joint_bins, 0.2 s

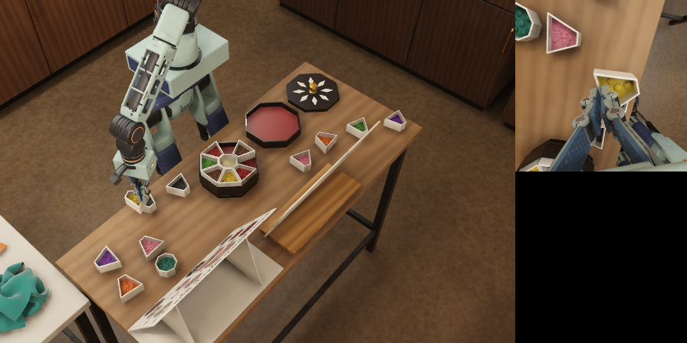R joints 29 42 -37 102 33 47 -18, 306 -420 122, 0 -1 -100, -90 -44 0, 2. Torso joints 413. Base. Camera 1196 -950 1479, -41 47 -78, 75 66 1

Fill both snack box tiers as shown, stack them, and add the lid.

116 103 139 162 111 109 88 0 128 128 128 128
